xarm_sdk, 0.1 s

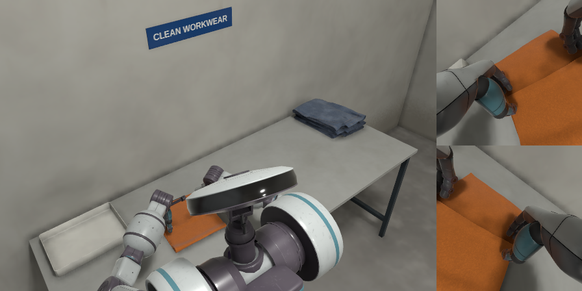R 719 -301 844, -19 0 -98, 98 -5 -19, 40, tips 21 28 153, 30 88 155, 6 88 154. L 729 -80 844, -20 -1 -98, -98 5 20, 40, tips 22 -28 153, 30 -88 155, 6 -88 155. Base. Camera -426 368 2176, 68 -45 -58, -58 -81 -4
right.set_servo_cartesian([719.3, -301.3, 844.1, -168.8, 0.8, 87.2])
right.set_gripper_position(283)
right.move_thumb(21.4, 27.9, 153.2)
right.move_index(29.7, 87.9, 154.5)
right.move_middle(6.0, 87.8, 154.0)
left.set_servo_cartesian([729.0, -80.3, 844.1, 168.6, -1.4, -92.9])
left.set_gripper_position(283)
left.move_thumb(21.6, -27.9, 153.0)
left.move_index(29.9, -88.1, 154.9)
left.move_middle(5.7, -87.7, 154.6)
base.move(0.0, 0.0, 0.0)

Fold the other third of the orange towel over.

right.set_servo_cartesian([737.4, -301.9, 845.9, -172.2, 0.6, 87.2])
right.set_gripper_position(280)
right.move_thumb(21.5, 28.1, 152.9)
right.move_index(30.2, 87.7, 154.5)
left.set_servo_cartesian([746.2, -81.3, 845.9, 171.9, -1.2, -93.0])
left.move_thumb(21.6, -28.0, 153.0)
left.move_index(29.8, -88.7, 155.3)
left.move_middle(5.8, -88.0, 154.9)
base.move(-0.1, 0.0, 0.0)
